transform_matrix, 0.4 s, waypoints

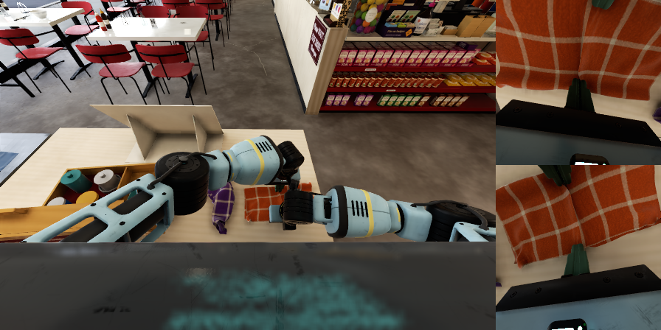R 353 -120 16, 27 1 -96, 1 -100 -1, 0. L 472 -120 14, 7 0 -100, 1 100 0, 2. Base. Head 0 52. Camera 106 0 623, 62 0 -78, 0 -100 0
right matrix: 0.963 0.011 0.270 0.353 0.009 -1.000 0.009 -0.120 0.270 -0.006 -0.963 0.016; gripper: 0.000
left matrix: -0.997 0.010 0.075 0.472 0.010 1.000 -0.002 -0.120 -0.075 -0.002 -0.997 0.014; gripper: 0.002
base: 0.000 0.000 0.000
head: -0.002 0.899

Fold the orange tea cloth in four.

right matrix: 0.962 0.012 0.271 0.354 0.011 -1.000 0.004 -0.120 0.271 -0.001 -0.963 0.026; gripper: 0.028
left matrix: -0.997 0.010 0.074 0.472 0.010 1.000 -0.002 -0.120 -0.074 -0.002 -0.997 0.012; gripper: 0.000
head: -0.004 0.899
